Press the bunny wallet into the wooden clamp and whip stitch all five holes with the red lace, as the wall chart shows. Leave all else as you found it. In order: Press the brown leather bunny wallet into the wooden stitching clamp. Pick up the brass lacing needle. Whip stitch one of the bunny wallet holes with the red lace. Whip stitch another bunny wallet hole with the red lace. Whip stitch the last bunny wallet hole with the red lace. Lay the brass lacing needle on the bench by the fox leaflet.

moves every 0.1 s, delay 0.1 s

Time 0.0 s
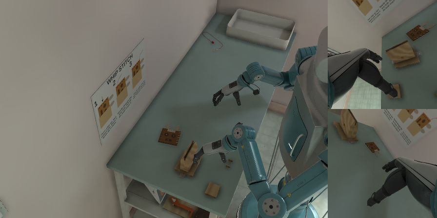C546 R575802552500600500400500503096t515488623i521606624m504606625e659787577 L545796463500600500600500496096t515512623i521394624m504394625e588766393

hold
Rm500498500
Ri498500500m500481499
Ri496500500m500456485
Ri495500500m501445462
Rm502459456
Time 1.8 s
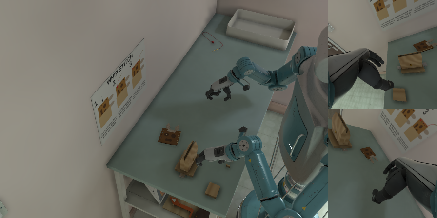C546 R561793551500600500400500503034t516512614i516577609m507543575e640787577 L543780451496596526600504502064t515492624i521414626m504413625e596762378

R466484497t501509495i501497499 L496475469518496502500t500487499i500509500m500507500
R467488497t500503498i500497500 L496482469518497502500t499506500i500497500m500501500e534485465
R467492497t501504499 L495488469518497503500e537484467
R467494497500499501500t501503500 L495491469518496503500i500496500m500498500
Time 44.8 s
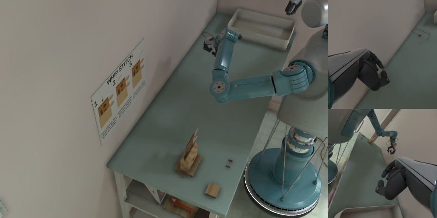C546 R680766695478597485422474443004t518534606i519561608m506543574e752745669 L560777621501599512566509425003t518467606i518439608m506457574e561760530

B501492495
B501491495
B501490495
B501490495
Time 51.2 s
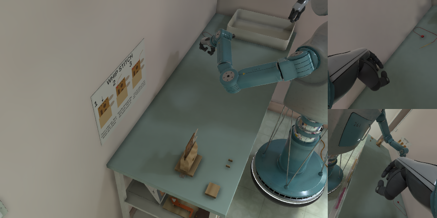C546 R681766676487599489426483435004t518534606i519561608m506543574e765754687 L559797649501599512570508429003t518467606i518439608m506457574e576766554

B499490450
B499488442
B499488443
B499490451
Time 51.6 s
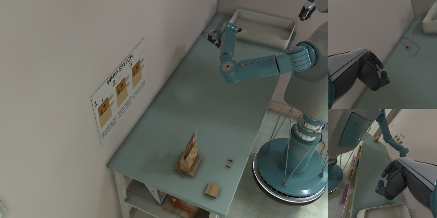C546 R699766680486599490418483446004t518534606i519561608m506543574e783754679 L574797670502599512559508420003t518467606i518439608m506457574e578766573

B499493466
B500497485
hold
hold
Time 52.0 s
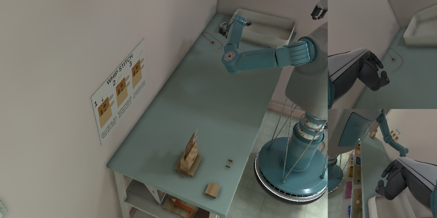C546 R715766682484598492412482455004t518534606i519561608m506543574e798754671 L589797685503599512550508414003t518467606i518439608m506457574e582766588

hold
hold
hold
hold
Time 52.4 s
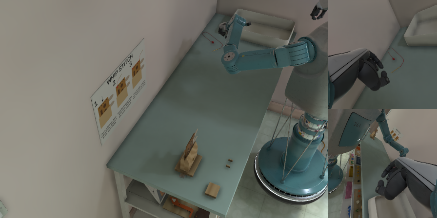C546 R714766682485599492412483455004t518534606i519561608m506543574e797754672 L588797685503599512551508414003t518467606i518439608m506457574e582766588

L499506504
L499513509
L498524515
L496533520
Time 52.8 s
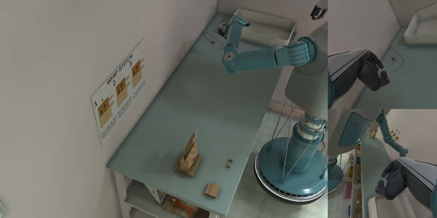C546 R714766682485599492412483455004t518534606i519561608m506543574e797754672 L588799686503599512551508414003t518467606i518439608m506457574e583766589

L495539524
L496540526
L496539525
L495537522
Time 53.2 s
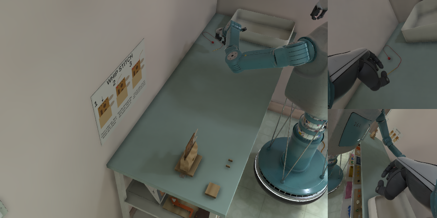C546 R714766682485599492412483455004t518534606i519561608m506543574e797754672 L586814696504599511551508414004t518467606i518439608m506457574e590771596

L494532517
L494526512
L496518507
L497511504
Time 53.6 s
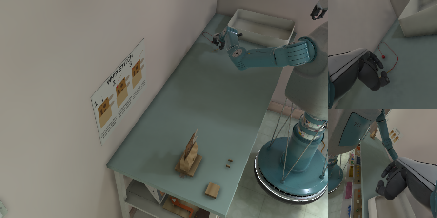C546 R714766682485599492412483455004t518534606i519561608m506543574e797754672 L584828703504599511551508414004t518467606i518439608m506457574e597773604

L498505502
hold
L500501500
hold
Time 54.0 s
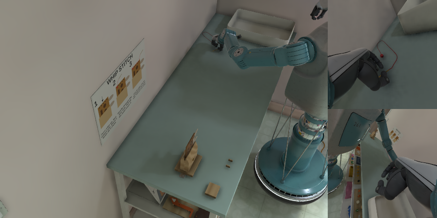C546 R714766682485599492412483455004t518534606i519561608m506543574e797754672 L583831704504599512551508414004t518467606i518439608m506457574e599773606

hold
hold
L501500500
L502502500
L502504501
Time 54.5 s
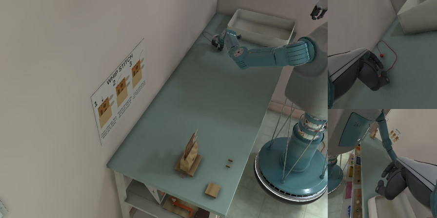C546 R714766682485599492412483455004t518534606i519561608m506543574e797754672 L584831704503599512551508414004t518467606i518439608m506457574e599773606

L502505501
L502505501
L502506500
L501505500
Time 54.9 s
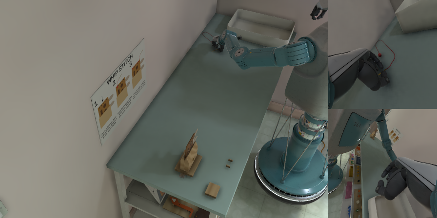C546 R714766682485599492412483455004t518534606i519561608m506543574e797754672 L584833705503599512551508414003t518466606i518439608m506457574e601774606

L500500500
Lt500501502
hold
hold
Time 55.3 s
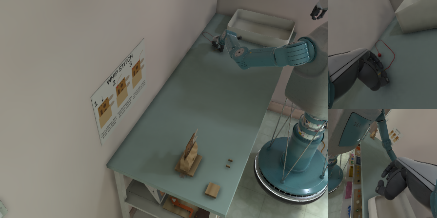C546 R714766682485599492412483455004t518534606i519561608m506543574e797754672 L585833705504599512551508414003t518466606i518439608m506457574e601774607

Lt500501501
hold
Lt500499501i500503500
Lt500496500i500505500
Li500505500
Li501505500
Li501505500
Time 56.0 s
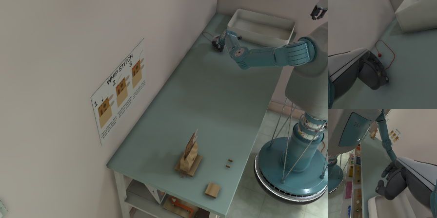C546 R714766682485599492412483455004t518534606i519561608m506543574e797754672 L585833705504599512551508414000t518463606i518443608m506457574e601774607

Lt500499500i501505499
L500501500t500498500
Lt500497500
L500502500500499500500t500501500
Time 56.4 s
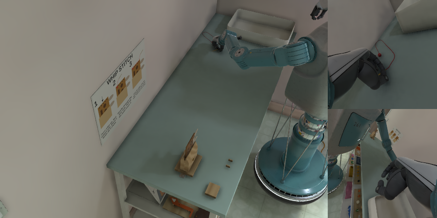C546 R714766682485599492412483455004t518534606i519561608m506543574e797754672 L585833705503599512551508414000t518462606i519448608m506457574e601774606

L500503500t500499499i500503499m500500499
Lt500497498i500505497m500500497
Lt501495498i501506497
Lm500500497
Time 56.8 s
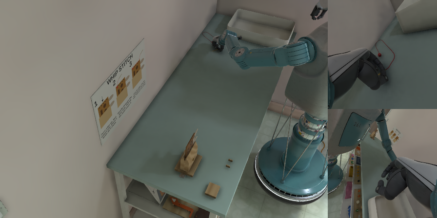C546 R714766682485599492412483455004t518534606i519561608m506543574e797754672 L585833705503599512551508415000t517462606i519448608m506457573e601774607

Lm500500497
Li501506496m500500497
Lm500500497
L500502500
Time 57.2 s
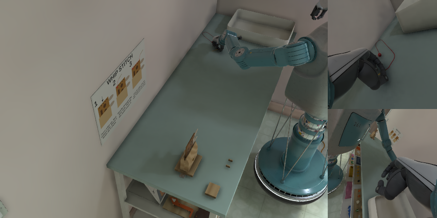C546 R714766682485599492412483455004t518534606i519561608m506543574e797754672 L585833705503599512551508415000t518462606i519449608m506457569e601774607

L500500500m500500497
L500497500
L500494500m500500497
L500488500
